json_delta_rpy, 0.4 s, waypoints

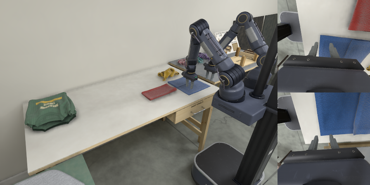R 415 -109 896, 0 5 -100, 100 0 0, 38. L 415 138 897, 0 -6 -100, 100 0 0, 39. Base. Camera -446 1163 1589, 74 -45 -50, -54 -84 -3

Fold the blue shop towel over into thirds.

{"right": {"position": {"x": -1.5, "y": -2.2, "z": -58.8}}, "left": {"position": {"x": -1.3, "y": -0.8, "z": -59.0}}, "base": {"forward": 0.0, "left": 0.2, "turn_left": 0.0}}
